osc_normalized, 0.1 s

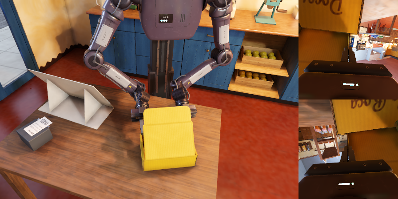R 437 -170 130, 98 -5 -20, 6 100 4, 2. L 441 44 131, 98 1 -21, -1 100 -3, 2. Base. Camera 1071 -226 844, -77 10 -63, 12 99 1

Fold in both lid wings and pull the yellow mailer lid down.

[-0.008, 0.000, -0.021, 0.009, -0.054, -0.012, 1.00, -0.013, 0.000, -0.021, 0.005, -0.054, 0.000, 0.99, 0.000, 0.000, 0.000]
